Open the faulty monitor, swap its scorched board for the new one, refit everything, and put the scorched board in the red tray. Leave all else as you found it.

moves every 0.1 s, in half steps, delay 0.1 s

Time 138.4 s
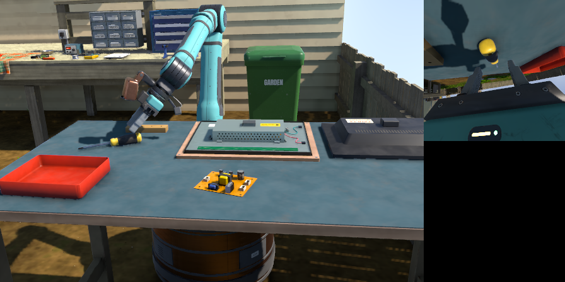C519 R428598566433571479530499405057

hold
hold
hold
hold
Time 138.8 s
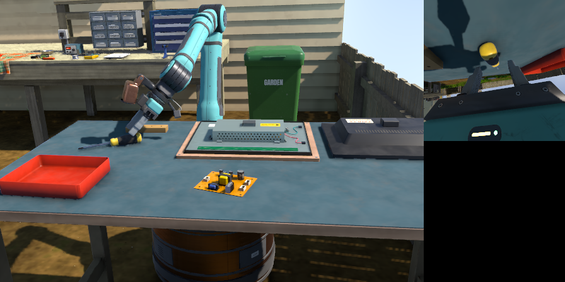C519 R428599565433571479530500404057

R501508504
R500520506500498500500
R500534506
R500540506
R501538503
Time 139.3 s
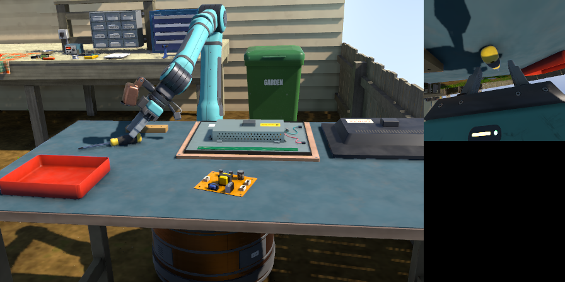C519 R428603566433571478530500405057

R501530503
hold
R501508503
hold
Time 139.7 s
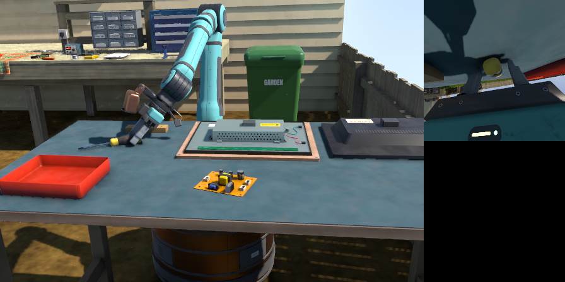C519 R428607566433571478530500405057

hold
hold
R499498502500500500460
R499498502500500500460
R499498502500500500460
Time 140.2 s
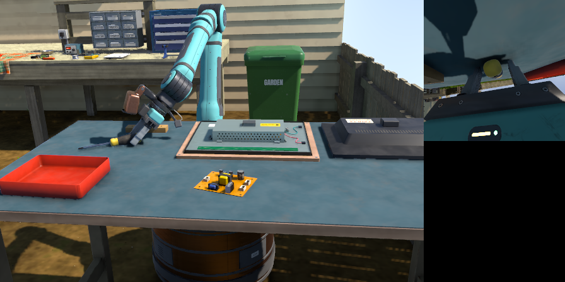C519 R428608566433571478530500405038

R500498500500500500467
hold
hold
R503490499501504498500
R505478491502508492500
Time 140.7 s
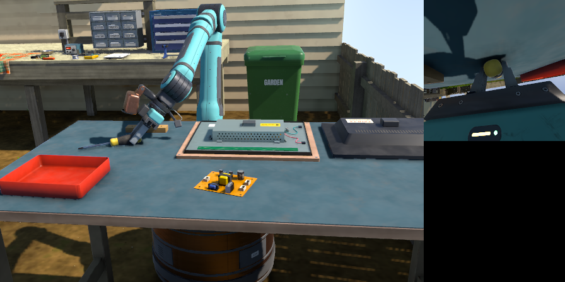C519 R428608566433571479530500405032

R509456478505518485500
R513434462506528475500
R512414447506540462500
R511402437505548454500
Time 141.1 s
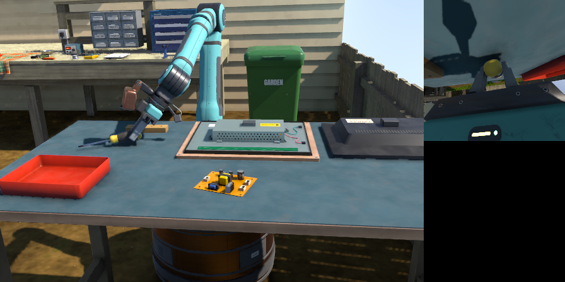C519 R430601562438577487520500402032

R502400431503554448500
R491402431500556446500
R480406433496556444500
R469410440491556444500
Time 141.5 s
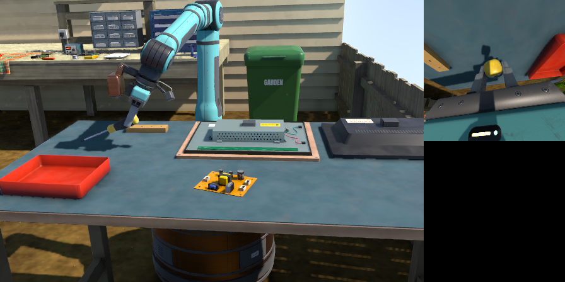C519 R430586551461592503491499400032

R459418449487558445500
R450424459483558446500
R443432471476558449500
R438438484472558451500
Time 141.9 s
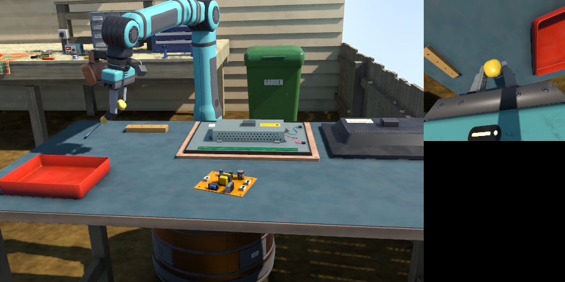C519 R423573543492600503460500408032

R436444496468556453500
R435452508466556455500
R438460519461556459500
R441468533458558462500
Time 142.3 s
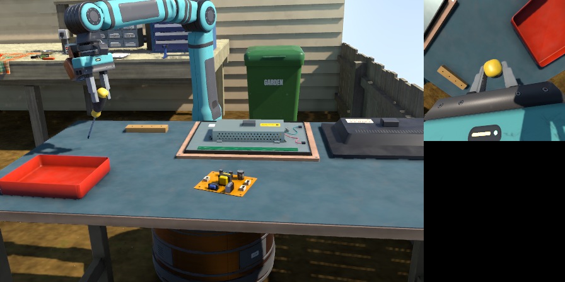C519 R413565542516597485433500425032

R448478544457558467500
R456488552457556470500
R465500554458552476500
R476510553462544481500
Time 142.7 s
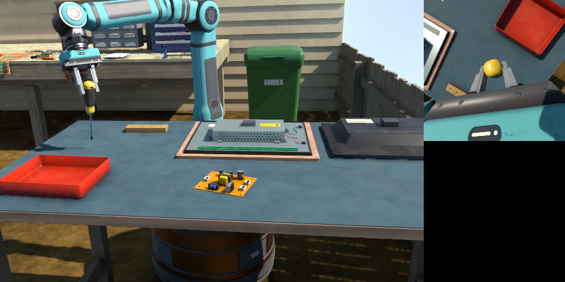C519 R405562549525586456414500450032

R483514545469536486500
R490514535477526492500
R495510524487516495500
hold
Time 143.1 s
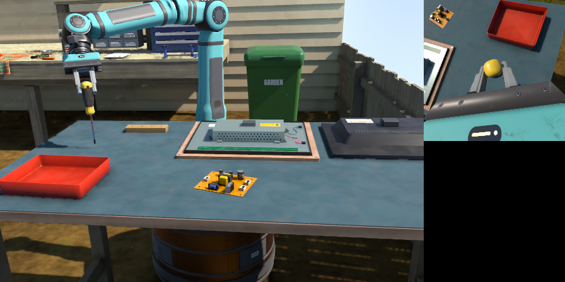C519 R402565555522575438405500467032

R500500506498504499500
hold
hold
hold
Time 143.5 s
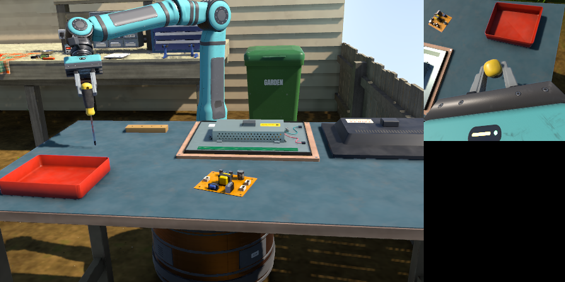C519 R401565556520574436405500470032

hold
R503498503
R503496503
hold
R503496503
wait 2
R504510501
R504522501502500501500
R503524503511500504500
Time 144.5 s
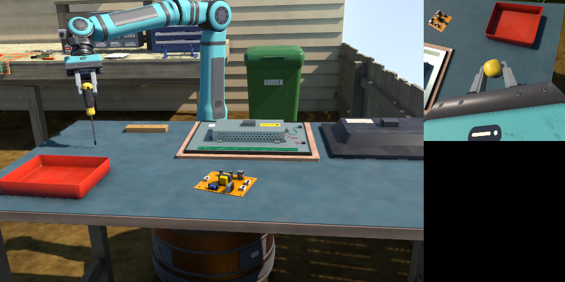C519 R401566556520574436405500470032

R503516505521500507500
R503510505532500510500
R500510506542500513500
R499510504548500515500
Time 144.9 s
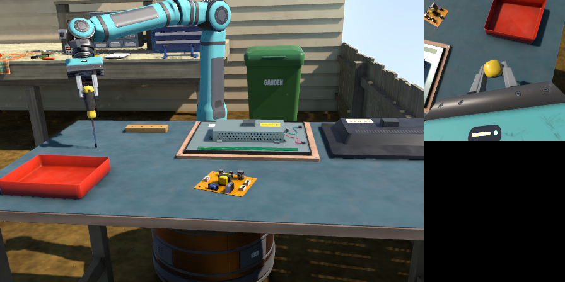C519 R402568557518581444405501470032

R499510504549500516500
R499510504550500516500
R498510506549500518500
R498510508549500518500
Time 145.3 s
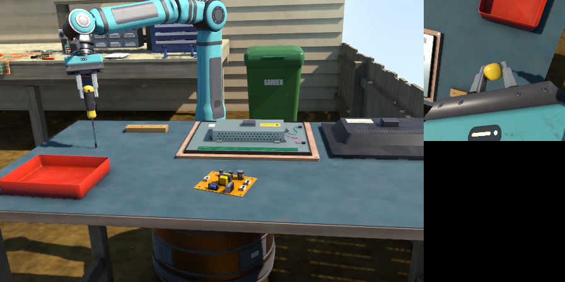C519 R402568557512593466405501469031

R497510510551500519500
R498510508549500518500
R498510508546500515500
R498508508536500512500
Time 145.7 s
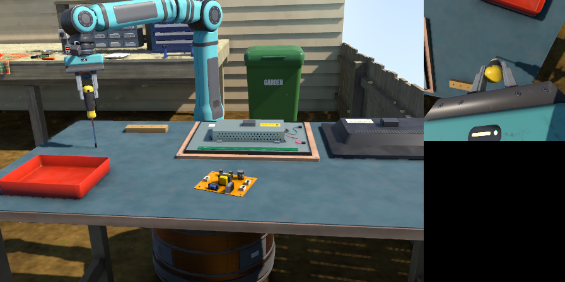C519 R402569557504599488405500469031

R498508508529500509500
hold
R500508506
hold
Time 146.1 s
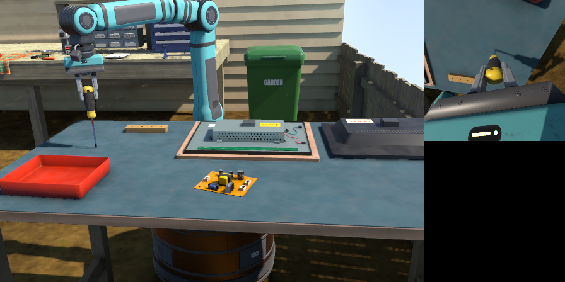C519 R401569558500600501405500469031

hold
hold
R499492504
R501472504
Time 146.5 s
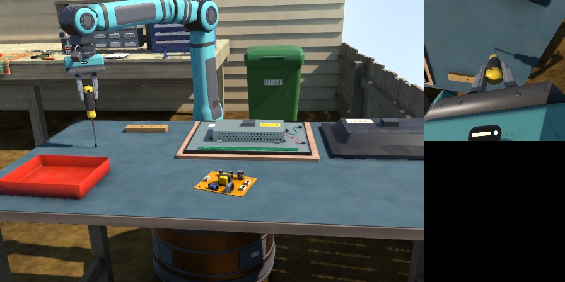C519 R402569558500600502405500469031

R506438506
R523408505502498501500
R558396508500494500500
R594404509500492500500
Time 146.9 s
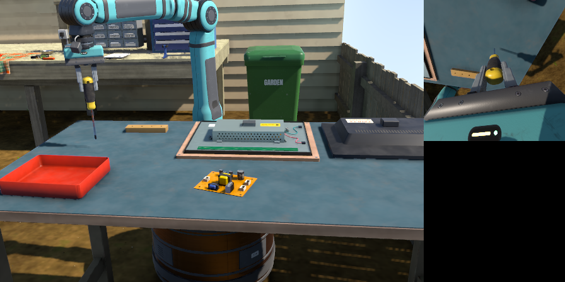C519 R404558558499600504405500469031

R629428511498488499500
R650456514498486499500
R663480514498484499500
R668492515498484499500
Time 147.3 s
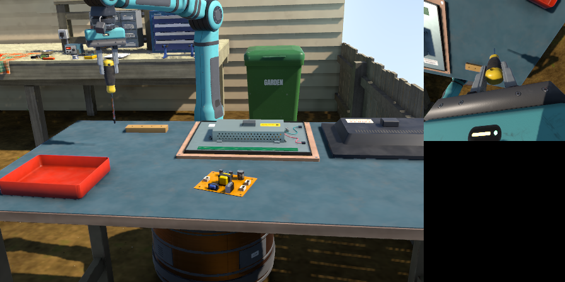C519 R425549560498600503407499462031

R669496515499484497500
R667498516499482497500
R667498515499482497500
R668500516499482497500
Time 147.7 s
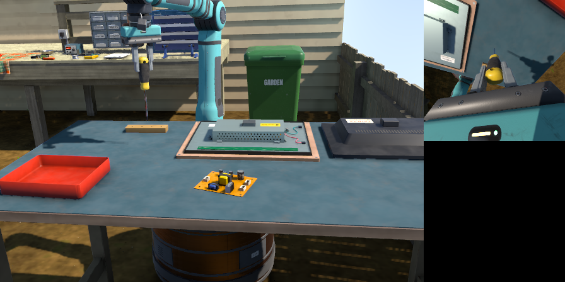C519 R452549562498600503411499454031

R670498517499484497500
R669500516499484497500
R668498517499484497500
R668500516498482496500
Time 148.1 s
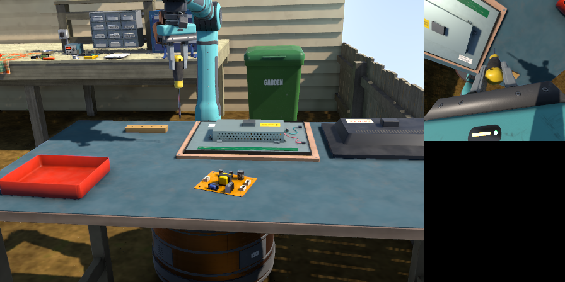C519 R478549564498600502416499446031

R668498515498482496500
R669498515498484496500
R669498515500484497500
R668498516500484497500
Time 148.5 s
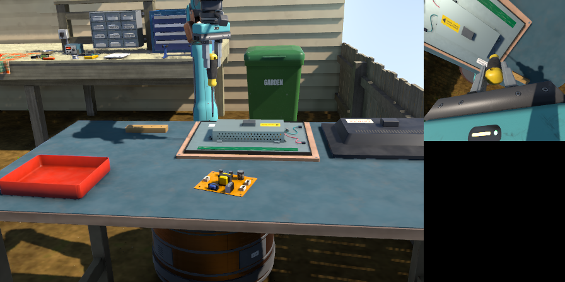C519 R504549566498600501421499439031

R669498515500482497500
R668498515500482497500
R669500515500482497500
R668500517500484497500
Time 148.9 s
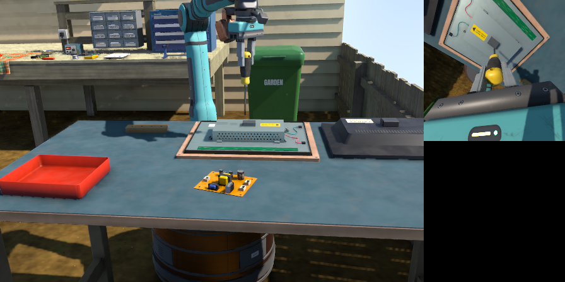C519 R531549568498600500427499431031

R662504515500484497500
R649512514500486497500
R612534511500490497500
R572554507
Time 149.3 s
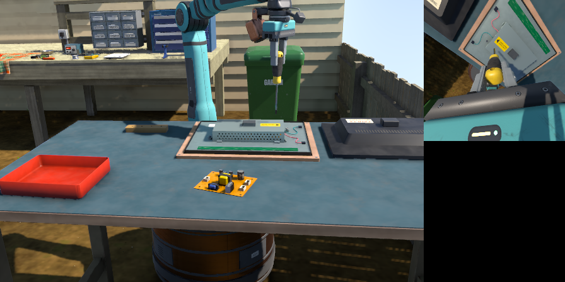C519 R554551570499600500433499426031

R537558505499496499500
R515550502
R504530502
R500514503
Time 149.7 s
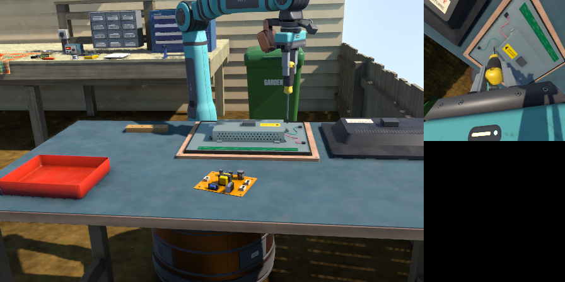C519 R559559571499600500434499425031

hold
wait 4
R496498501
hold
hold
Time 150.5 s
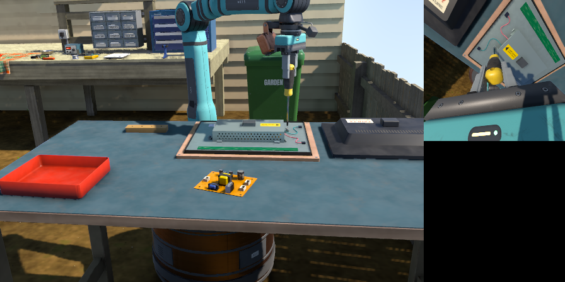C519 R559560571499600500434499425031

hold
hold
R500502503
R500508503503500500500
R500512503
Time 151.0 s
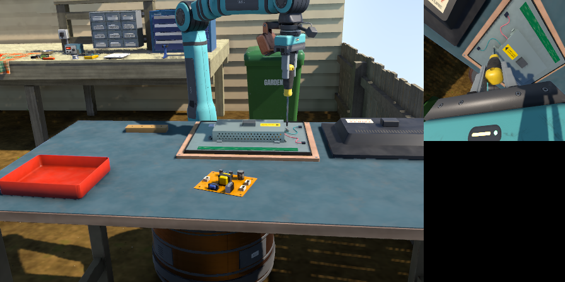C519 R559560571499600500434500425031

R498512501
R498510501
R498508501500492500500
R498506504500454500500
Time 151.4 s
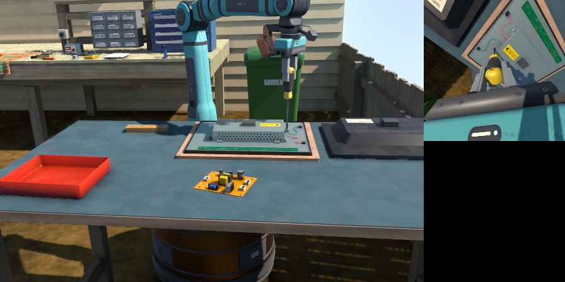C519 R559562570500600501435500424031

R498506504500410503500
R498506504500374503500
R499506503499356503500
R497506503501350502500
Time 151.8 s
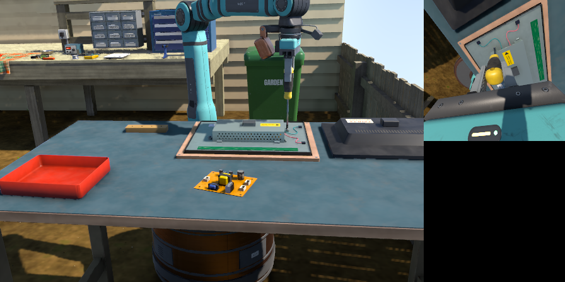C519 R559563571499600500485500401031

R499504504500348502500
R498504504500348502500
R497504505498346501500
R495504504499346502500
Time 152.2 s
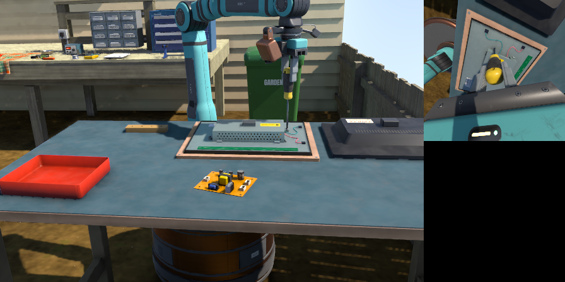C519 R559563571499600499563500422031

R495504503499348502500
R496504501498350501500
R496504502498352501500
R496504501498352501500
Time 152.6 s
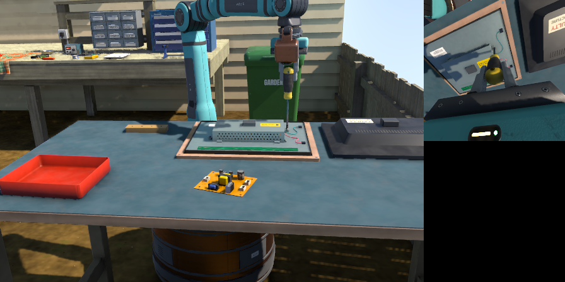C519 R558563571500600499600500493031

R496504500500354502500
R498504500500354502500
R498504499499354502500
R497504501500354500500
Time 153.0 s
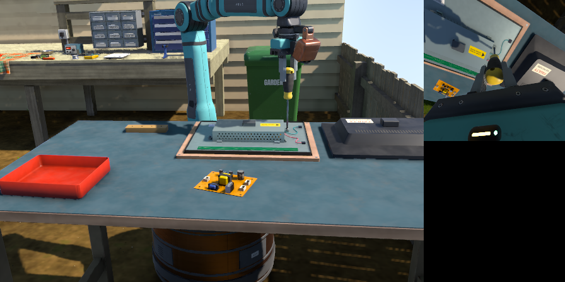C519 R558563571501600499575500567031

R497504500500354500500
R497504500500354500500
R499504498500352500500
R500504498500350500500
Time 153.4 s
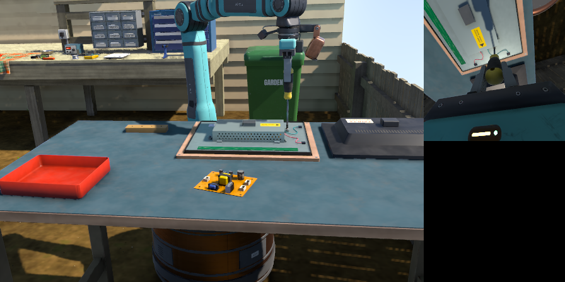C519 R558563571502600500505500600031

R500504498500348500500
R500504500500346500500
R500504500500346500500
R502504501500346500500
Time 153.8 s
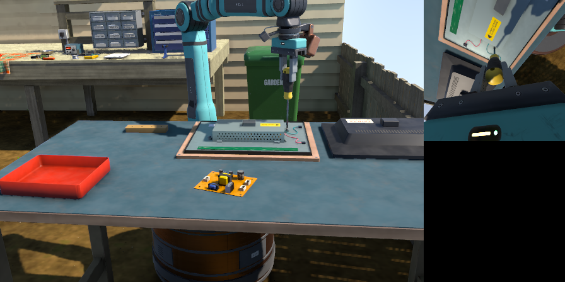C519 R558562570501600501429501571031

R501504501501348501500
R501504502501348502500
R501504502501348502500
R500504502500376502500
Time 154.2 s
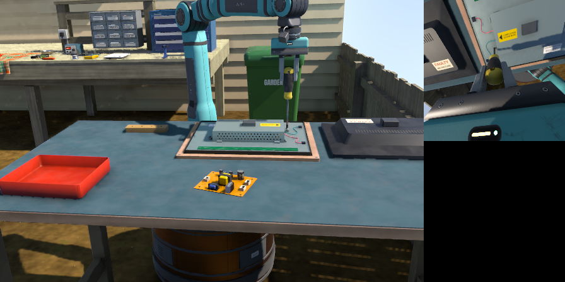C519 R558562570500600501400500495031

R500504502500420502500
hold
hold
hold
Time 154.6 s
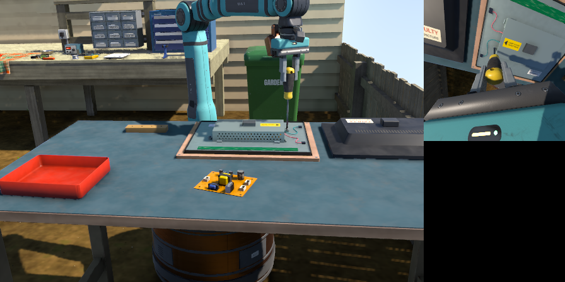C519 R559562570500600501408500462031

hold
hold
R497496501500508500500
R497488501500522500500
R497486501500558500500
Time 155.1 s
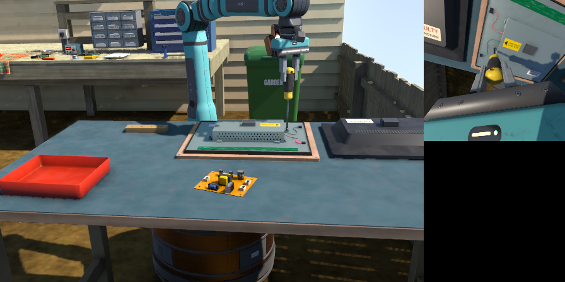C519 R558562570500600501407500463031

R497486503499596502500
R497492503500624500500
R497496504500638500500
R496496502500642498500
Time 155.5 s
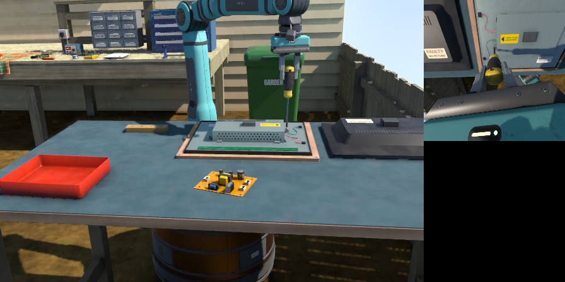C519 R558561570500600501401500513031

R497498503500644498500
R497498503499644498500
R498498504500646500500
R497498503500646500500
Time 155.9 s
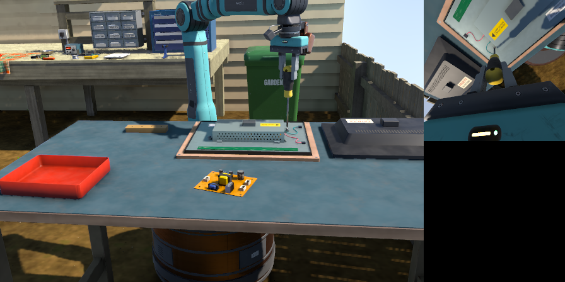C519 R558561570501600501439500579031

R498498503500646500500
R498498506498644499500
R497496506498644500500
R498496504500644500500
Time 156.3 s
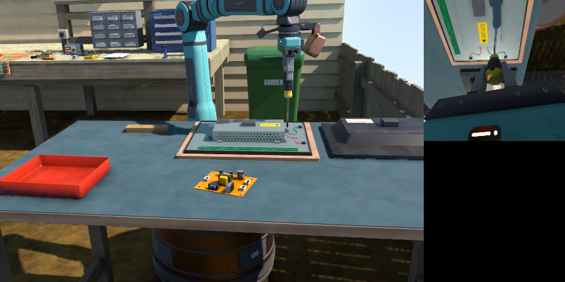C519 R558561571501600500514500599031

R499496504500646500500
R500498504500646500500
R501498504500646500500
R502498504500644500500
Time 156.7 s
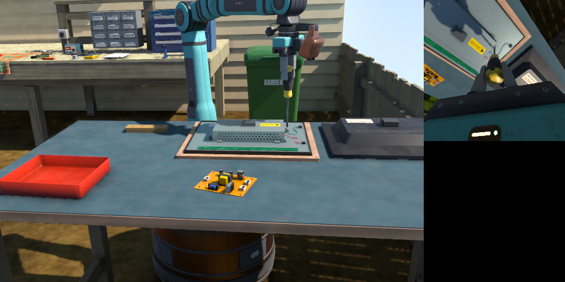C519 R558561571501600499581500559031

R501498503500644500500
R501498503499644502500
R502496502498646502500
R502496502498646500500
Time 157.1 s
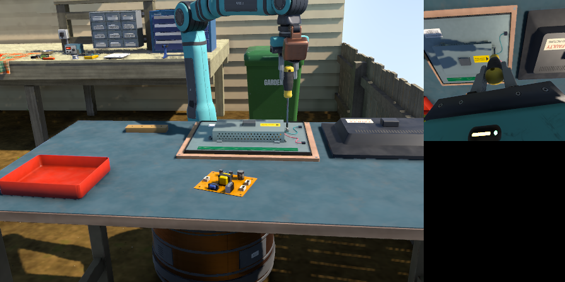C519 R558561571500600499599500484031

R501496502498646501500
R500498500500646500500
R500500500500636500500
R500504500500592500500
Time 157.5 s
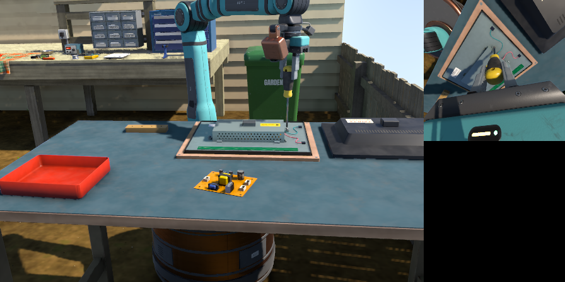C519 R558561571499600499557500418031

R499510502500536500500
R499508504500466500500
R497506503500412500500
R497502503499378502500
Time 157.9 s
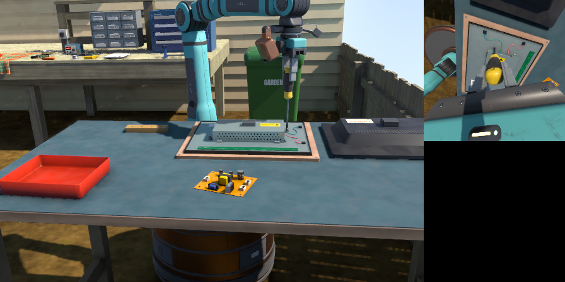C519 R559562571499600500543500409031

R496502503499362502500
R496502502499356502500
R497502503498354501500
R496502502498354501500
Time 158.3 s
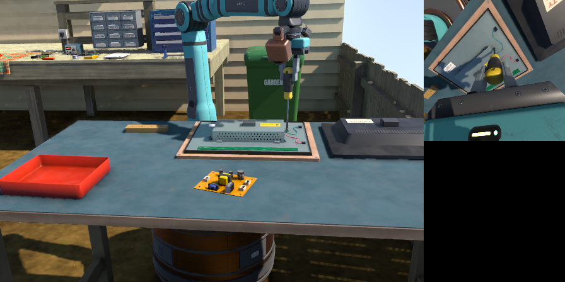C519 R558562571500600499592500461031

R496502501498352501500
R496502500500352500500
R496502500500352500500
R496502501500354500500
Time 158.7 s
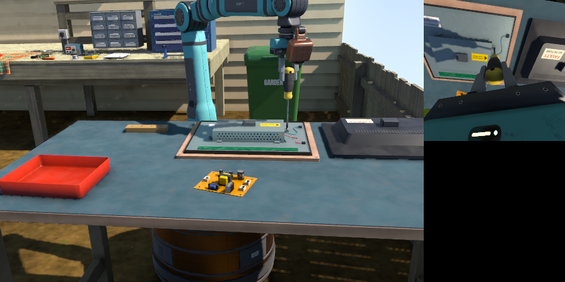C519 R558562571501600499592500539031

R497502501500354500500
R497502500500354500500
R497502500500352500500
R498502501500352500500
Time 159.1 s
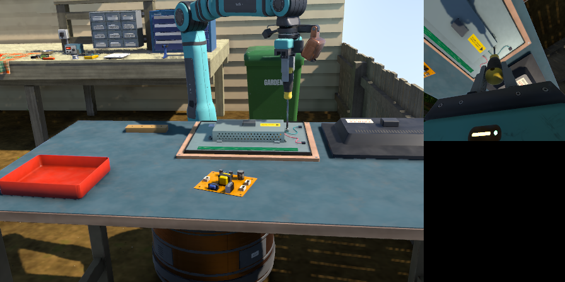C519 R558562571501600499537500593031

R500502500500352500500
R500502500500354500500
R500502500500354502500
R500502500500354500500
